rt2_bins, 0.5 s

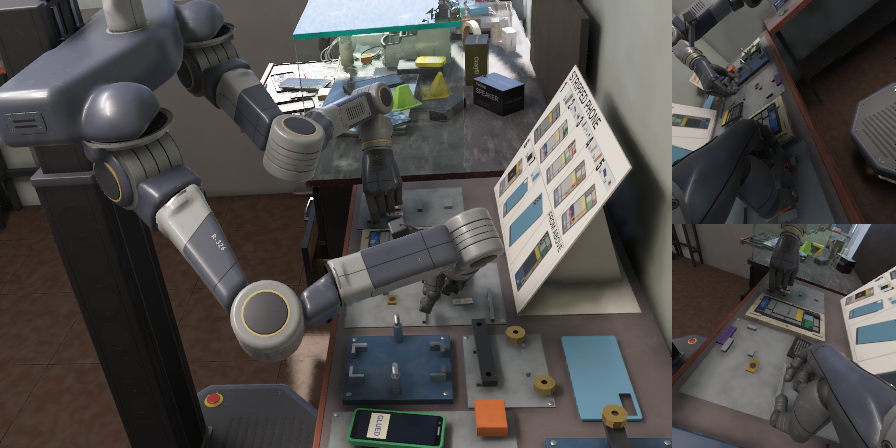R 477 -149 20, -35 -1 -94, 11 99 -5, 9, tips 18 30 106, 18 64 108, 6 43 74, -10 40 66, -22 39 59. L 384 148 6, 0 0 -100, -10 99 0, 10, tips 17 -29 107, 18 -64 108, 6 -44 74, -10 -40 66, -21 -39 60. Base. Camera 492 -1100 765, -13 84 -52, 99 8 -11

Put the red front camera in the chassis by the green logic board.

0 128 128 128 128 128 128 232 128 128 128 128 128 128 128 128 128 128 128 128 128 128 128 128 128 122 128 128 128 229 128 128 128 128 128 128 128 128 128 128 128 128 128 128 128 128 128 128
